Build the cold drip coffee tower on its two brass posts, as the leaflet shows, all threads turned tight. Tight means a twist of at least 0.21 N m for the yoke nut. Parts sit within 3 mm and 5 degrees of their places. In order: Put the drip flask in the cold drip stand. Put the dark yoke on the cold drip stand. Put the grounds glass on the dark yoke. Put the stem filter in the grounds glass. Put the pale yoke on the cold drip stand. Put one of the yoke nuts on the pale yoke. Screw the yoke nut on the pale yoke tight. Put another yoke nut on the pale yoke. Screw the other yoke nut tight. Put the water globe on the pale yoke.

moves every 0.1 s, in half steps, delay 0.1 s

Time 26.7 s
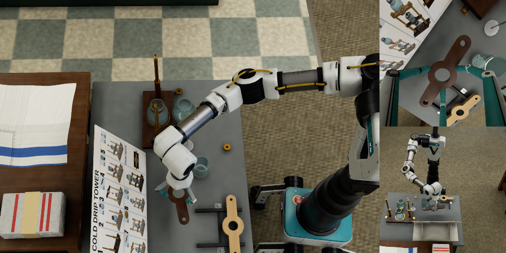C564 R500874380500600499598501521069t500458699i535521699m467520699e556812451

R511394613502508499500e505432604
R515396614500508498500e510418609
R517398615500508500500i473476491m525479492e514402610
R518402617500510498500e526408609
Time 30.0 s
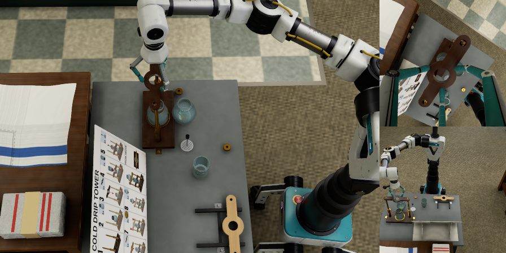C564 R479826458499600500600501505069t500456699i535519699m466518699e564772484

Rt500531494
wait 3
R504500499
R506504499500498498500
R506508499i475473490m521479493
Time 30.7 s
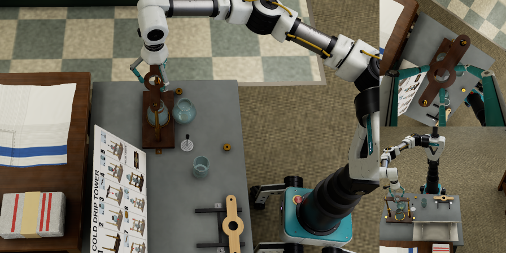C564 R479827458499600500600501505069t500456699i535519699m466518699e564773484

R504510499
R503510497
R503508497
hold
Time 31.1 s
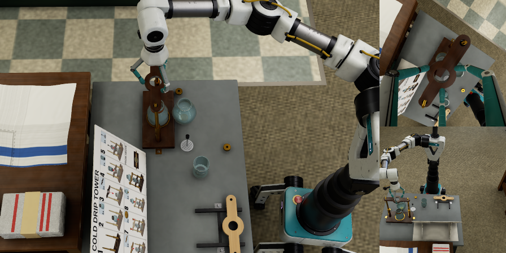C564 R479829458500600500600500506069t500456699i535519699m466517699e564774484

Ri476472491m520479494
hold
hold
R502512498
R502530498
